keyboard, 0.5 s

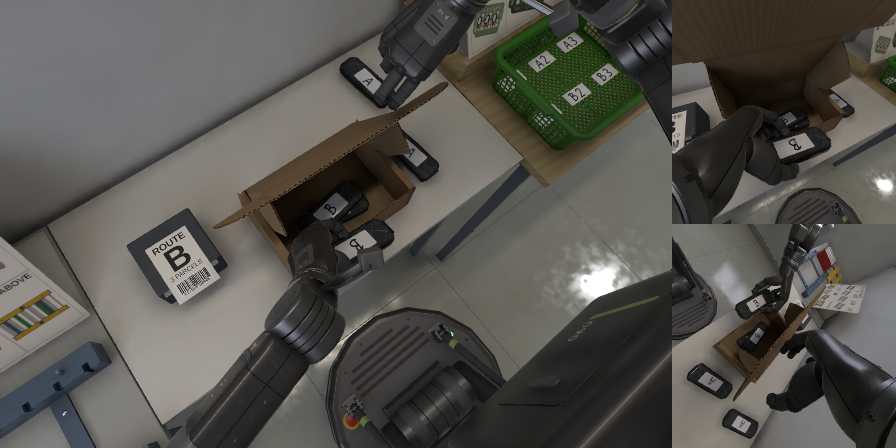R 130 511 407, -3 95 30, -68 20 -71, 68, tips 15 6 124, 24 88 125, 6 88 125, -10 40 66, -21 39 60. L 54 682 207, 54 82 20, 50 -11 -86, 47, tips 15 -15 124, 24 -75 125, 6 -79 126, -10 -43 56, -22 -42 51. Base. Camera 812, 5 94 35, 100 -5 0

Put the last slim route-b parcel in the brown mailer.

R> d1 w1 x1 L> a9 f30 w92 i8 q8 j2 x15
